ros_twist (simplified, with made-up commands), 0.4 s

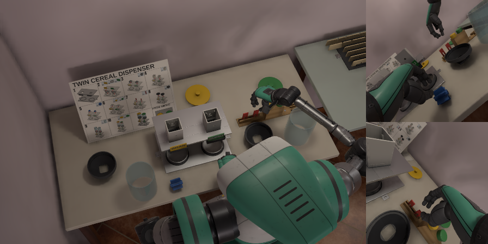R 542 -238 914, 3 6 -100, 93 38 5, 15, tips 15 32 124, 24 61 125, 7 62 125, -10 40 66, -21 39 59. L 348 -49 854, 41 -7 -91, -89 18 -42, 16, tips 15 -32 125, 24 -62 126, 6 -62 125, -10 -40 66, -22 -39 59. Base. Camera -319 304 2464, 49 -12 -86, -27 -96 -2

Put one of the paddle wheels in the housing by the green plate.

right_twist: {linear: {x: 0.000, y: 0.000, z: 0.000}, angular: {x: 0.00, y: 0.00, z: 0.00}}
right_gripper: {position: 0.015}
right_thumb: {thumb_x: 0.000, thumb_y: 0.000, thumb_z: 0.000}
right_index: {index_x: 0.000, index_y: 0.000, index_z: 0.000}
right_middle: {middle_x: 0.000, middle_y: 0.000, middle_z: 0.000}
right_ring: {ring_x: 0.000, ring_y: 0.000, ring_z: 0.000}
right_little: {little_x: 0.000, little_y: 0.000, little_z: 0.000}
left_twist: {linear: {x: 0.000, y: 0.000, z: -0.010}, angular: {x: 0.00, y: 0.00, z: 0.00}}
left_gripper: {position: 0.016}
left_thumb: {thumb_x: 0.000, thumb_y: 0.000, thumb_z: 0.000}
left_index: {index_x: 0.000, index_y: 0.000, index_z: 0.000}
left_middle: {middle_x: 0.000, middle_y: 0.000, middle_z: 0.000}
left_ring: {ring_x: 0.000, ring_y: 0.000, ring_z: 0.000}
left_little: {little_x: 0.000, little_y: 0.000, little_z: 0.000}
cmd_vel: {linear: {x: 0.000, y: 0.000}, angular: {z: 0.000}}
